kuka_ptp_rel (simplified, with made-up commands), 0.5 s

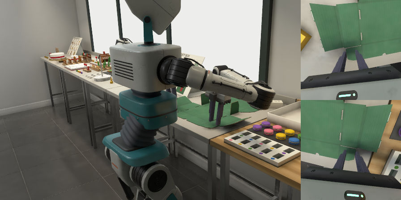R joints 64 38 -74 119 74 -91 76, 371 -99 33, 0 14 -99, 0 -99 -14, 36. L joints 106 63 -122 122 91 -64 56, 371 244 33, 0 -14 -99, 0 -99 14, 36. Torso joints 351. Base. Camera -600 -1045 582, 51 81 -30, 83 -55 -6

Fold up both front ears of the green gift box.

R: PTP_REL {A1 -2.44, A2 2.52, A3 1.41, A4 1.04, A5 0.04, A6 4.67, A7 -2.10}
L: PTP_REL {A1 -1.79, A2 2.32, A3 0.78, A4 -0.79, A5 2.35, A6 3.18, A7 -4.17}
